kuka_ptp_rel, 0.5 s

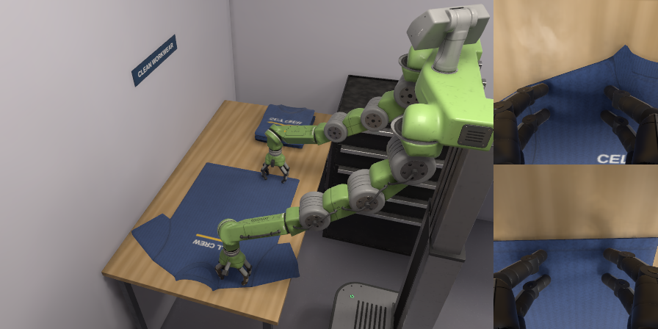R joints 10 39 4 31 155 87 -36, 602 -293 24, 0 0 -100, -100 0 0, 70, tips 18 -43 147, 18 43 147, -18 43 147, -18 -43 147. L joints 11 37 8 28 155 86 -36, 599 301 24, 0 0 -100, 100 0 0, 69, tips 18 43 147, 18 -42 147, -18 -42 147, -18 42 147. Torso joints 845. Base. Camera 200 1158 1344, 27 -72 -63, -95 -32 -4

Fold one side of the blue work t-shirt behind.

R: PTP_REL {A1 -0.01, A2 0.79, A3 -1.00, A4 -0.79, A5 0.49, A6 -1.27, A7 0.50}
R: GRIP(70.2)
L: PTP_REL {A1 0.03, A2 1.39, A3 -1.76, A4 -1.11, A5 0.71, A6 -1.87, A7 0.68}
L: GRIP(69.5)
